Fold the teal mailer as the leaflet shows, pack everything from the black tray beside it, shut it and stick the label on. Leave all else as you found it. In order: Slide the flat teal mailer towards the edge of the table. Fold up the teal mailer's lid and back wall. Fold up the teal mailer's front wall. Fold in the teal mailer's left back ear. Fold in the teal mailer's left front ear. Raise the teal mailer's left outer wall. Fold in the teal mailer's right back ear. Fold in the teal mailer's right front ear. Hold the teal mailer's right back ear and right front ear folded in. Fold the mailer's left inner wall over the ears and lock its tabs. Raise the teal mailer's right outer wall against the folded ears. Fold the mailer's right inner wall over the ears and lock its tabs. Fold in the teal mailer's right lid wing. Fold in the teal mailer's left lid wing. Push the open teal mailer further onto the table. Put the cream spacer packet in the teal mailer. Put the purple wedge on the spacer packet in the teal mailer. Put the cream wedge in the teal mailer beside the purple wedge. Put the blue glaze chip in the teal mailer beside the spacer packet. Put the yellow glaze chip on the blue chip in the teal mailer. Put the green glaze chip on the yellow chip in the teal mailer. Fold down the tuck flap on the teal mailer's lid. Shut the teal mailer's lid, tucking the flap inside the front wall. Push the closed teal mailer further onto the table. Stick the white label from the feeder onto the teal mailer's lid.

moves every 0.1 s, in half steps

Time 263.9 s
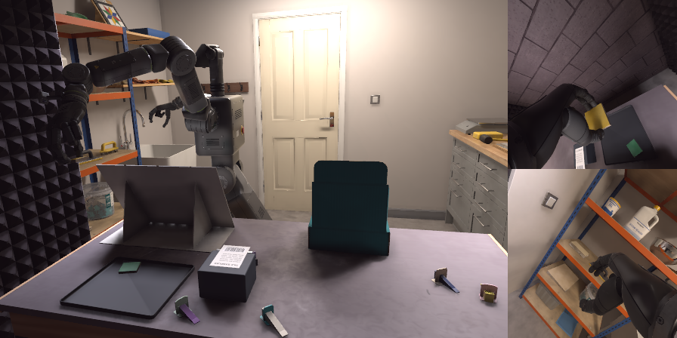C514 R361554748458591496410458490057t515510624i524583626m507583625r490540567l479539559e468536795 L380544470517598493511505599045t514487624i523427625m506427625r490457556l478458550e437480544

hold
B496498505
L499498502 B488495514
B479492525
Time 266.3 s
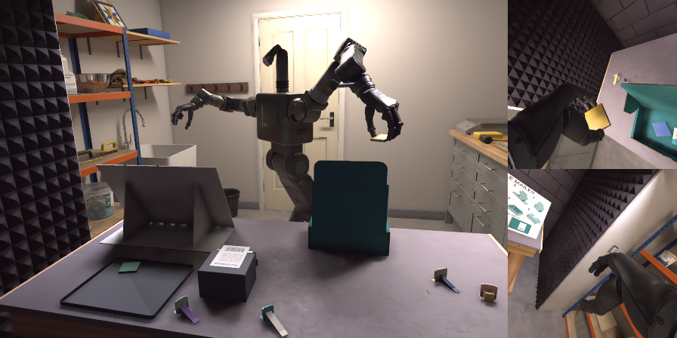C514 R400554713470591470436458435057t515510624i524583626m507583625r490540567l479539559e453537817 L591544510518598505446506584045t514487624i523427625m506427625r490457556l478458550e589481603

hold
hold
hold
hold
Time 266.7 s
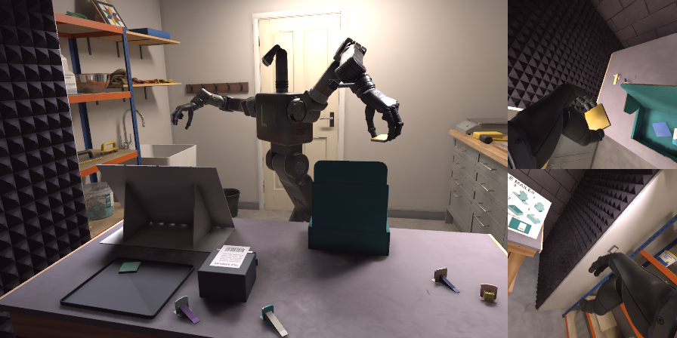C514 R401554713470591470436458435057t515510624i524583626m507583625r490540567l479539559e454536817 L592544510518598505446506584045t514487624i523427625m506427625r490457556l478458550e589480604

Lt502484498
hold
hold
hold
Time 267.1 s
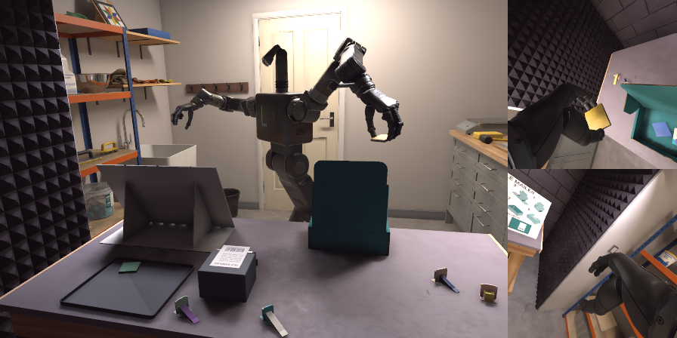C514 R400554713470591470436458435057t515510624i524583626m507583625r490540567l479539559e454536817 L592544510518598505446506584045t515487624i523427625m506427625r490457556l478458550e589480604

L487542504499510506500
L474586507497518510500
L466614510498524513500
L465614507498524513500e521528486
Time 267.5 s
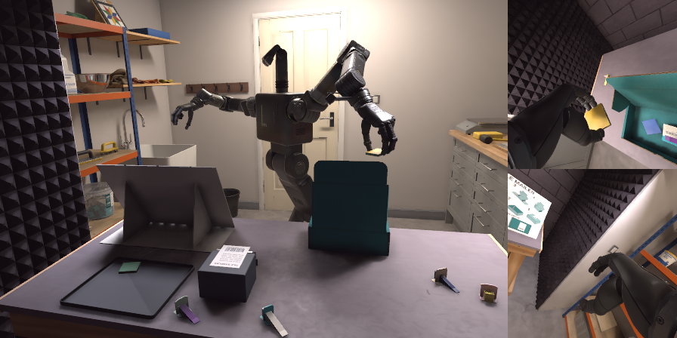C514 R400554713470591470436458436057t515510624i524583626m507583625r490540567l479539559e454536817 L589555511514599503452504588045t515487624i523427625m506427625r490457556l478458550e593484603

L465614507497524514500e516530481
L467614508497522514500e512534477
L467614508497524514500
L467612503498522513500
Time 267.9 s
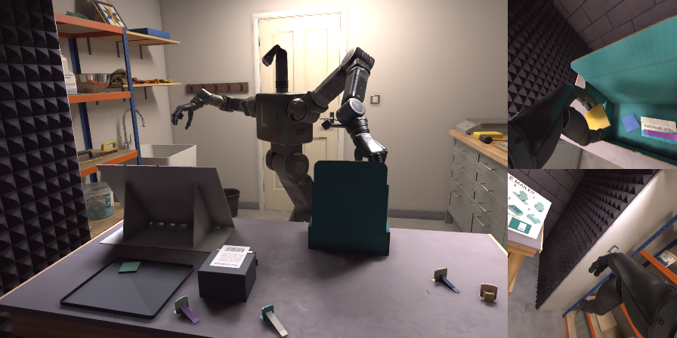C514 R401554713470591470436458435057t515510624i524583626m507583625r490540567l479539559e454536817 L581581512504600500468501595045t515487624i523427625m506427625r490457556l478458550e596491598

L473610486498516508500
L481604470
L489568472
hold
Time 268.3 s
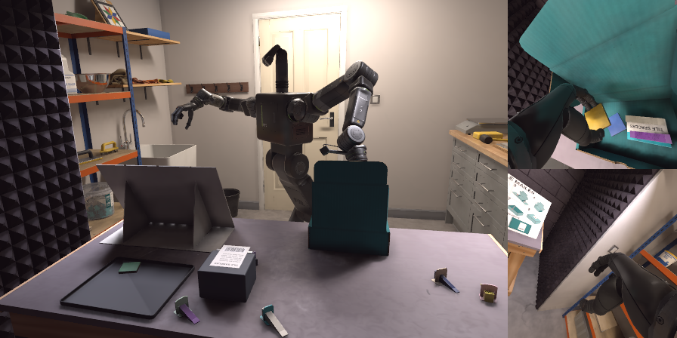C514 R401554713470591470436458435057t515510624i524583626m507583625r490540567l479539559e454536817 L578599509500600499475501597045t515487624i523427625m506427625r490457556l478458550e596504590

hold
L498494504
Lt500484498
hold
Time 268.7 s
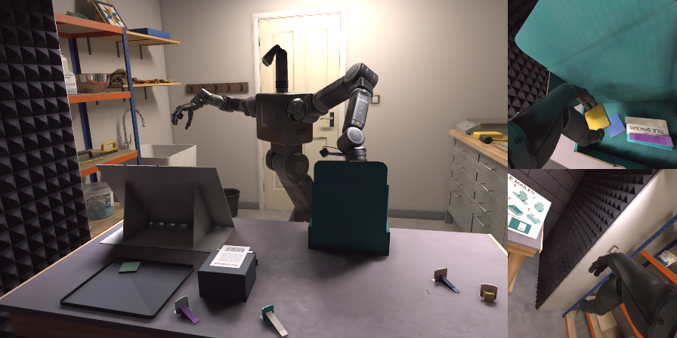C514 R400554713470591470436458436057t515510624i524583626m507583625r490540567l479539559e454536817 L577601508501600499475501597045t515487624i523427625m506427625r490457556l478458550e596504589

hold
L498500499
L498500499
hold
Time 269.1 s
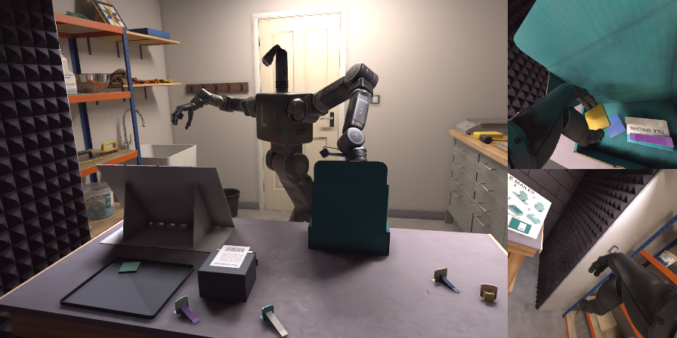C514 R401554713470591470436458435057t515510624i524583626m507583625r490540567l479539559e454536817 L577601508500600499475501597045t514487624i523427625m506427625r490457556l478458550e596504589

hold
L497536501
L497576501
L499598502
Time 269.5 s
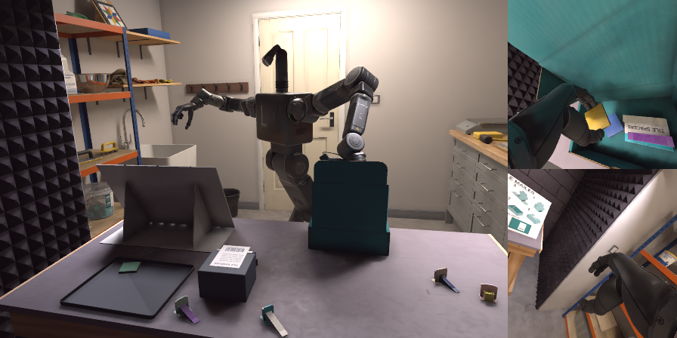C514 R400554713470591470436458436057t515510624i524583626m507583625r490540567l479539559e454536817 L577608508501600499475501597045t514487624i523427625m506427625r490457556l478458550e596509587

L501588498
L498570499
L497546501
L497522501
